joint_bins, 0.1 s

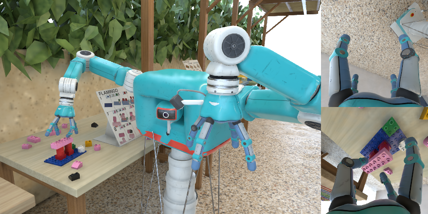R joints 101 92 -102 128 89 -58 -56, 416 -333 110, 24 10 -97, -37 93 1, 41, tips 0 -27 122, 83 0 118, 0 27 122, -84 0 118. L joints 66 87 -29 103 -76 116 -53, 403 432 274, 0 0 -100, 0 -100 0, 126, tips 0 73 123, 73 0 123, 0 -73 123, -73 0 123. Torso joints 321. Base. Camera 811 675 482, -68 -69 -24, -71 70 1

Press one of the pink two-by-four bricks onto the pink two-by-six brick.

129 132 129 123 132 122 134 98 128 128 128 130 128 127 128 128 128 126 128 126 128 128 128 128 128 128 128 255 128 128 128 128 128 128 128 128 128 128 128 128 128 128 128 128
